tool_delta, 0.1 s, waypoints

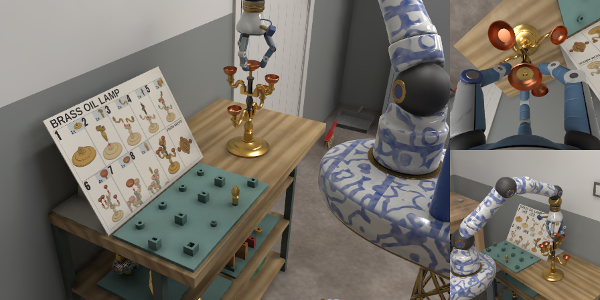R 81 432 1266, 0 100 0, -100 0 1, 48, tips 0 -32 146, 27 16 146, -28 16 146. Base. Camera 712, 1 49 87, 100 -1 0

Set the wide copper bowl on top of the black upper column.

R500500510499500499485t500510497i488494495m512492495 B500500501
